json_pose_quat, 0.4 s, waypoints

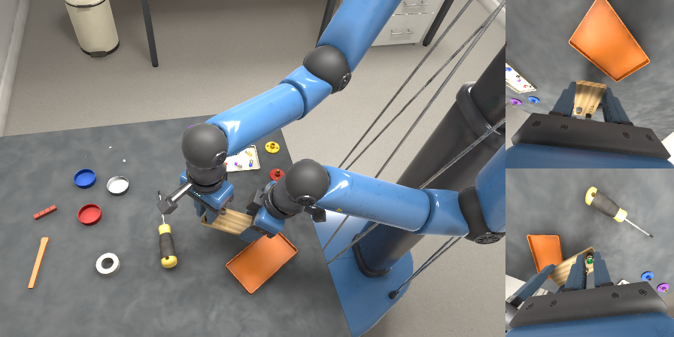R 509 90 112, 0 0 -100, 72 -70 -1, 18. L 419 118 90, 33 -15 -93, 42 91 1, 49. Camera 529 466 809, -15 -56 -81, -99 15 8
{"right": {"position": [0.509, 0.090, 0.112], "rotation": [0.003, -0.921, -0.389, 0.001], "gripper": 0.018}, "left": {"position": [0.419, 0.118, 0.090], "rotation": [0.180, 0.211, 0.960, -0.036], "gripper": 0.049}}

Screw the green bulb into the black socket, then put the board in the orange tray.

{"right": {"rotation": [0.003, -0.870, -0.493, 0.001]}, "left": {"gripper": 0.039}}
